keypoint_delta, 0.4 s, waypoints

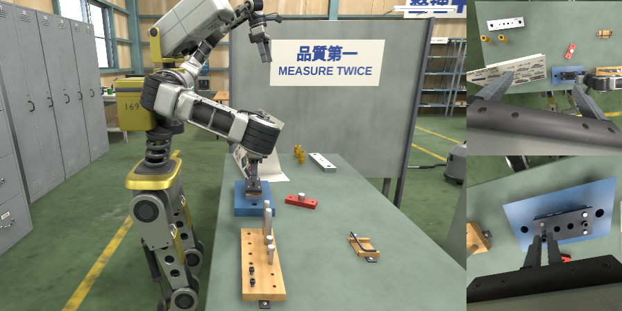R 75 398 998, 0 100 0, 1 0 100, 12. L 136 -10 1255, 28 96 -8, -28 0 -96, 110. Base. Camera 509, 0 30 95, 100 0 0

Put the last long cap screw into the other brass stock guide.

R500510500500500512500500488 L500500500 B500500500
